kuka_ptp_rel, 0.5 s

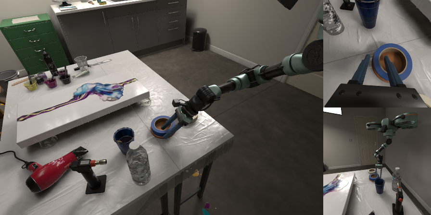R joints 64 47 -99 114 -153 61 30, 548 98 770, 63 27 -73, 39 -92 0, 44. Torso joints 501. Camera 430 580 1349, 19 -73 -66, -97 -22 -4

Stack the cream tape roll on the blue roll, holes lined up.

PTP_REL {A1 11.44, A2 3.06, A3 -1.99, A4 13.72, A5 3.01, A6 6.33, A7 0.56}
